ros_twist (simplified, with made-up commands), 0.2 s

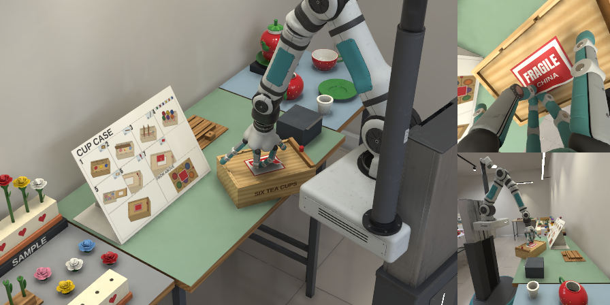R 491 9 100, 17 -4 -98, -91 38 -17, 0, tips 0 -5 146, 100 -33 140, 6 6 147, -5 6 147, -100 -32 140. Base. Camera -714 1315 1435, 58 -57 -59, -70 -71 -1

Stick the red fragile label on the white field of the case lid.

twist: {linear: {x: -0.002, y: -0.002, z: -0.006}, angular: {x: 0.00, y: 0.00, z: 0.00}}
gripper: {position: 0.007}
thumb: {thumb_x: 0.000, thumb_y: 0.000, thumb_z: 0.000}
index: {index_x: 0.000, index_y: 0.000, index_z: 0.000}
middle: {middle_x: 0.000, middle_y: 0.000, middle_z: 0.000}
ring: {ring_x: 0.000, ring_y: 0.000, ring_z: 0.000}
little: {little_x: 0.000, little_y: 0.000, little_z: 0.000}
cmd_vel: {linear: {x: 0.000, y: 0.000}, angular: {z: 0.00}}
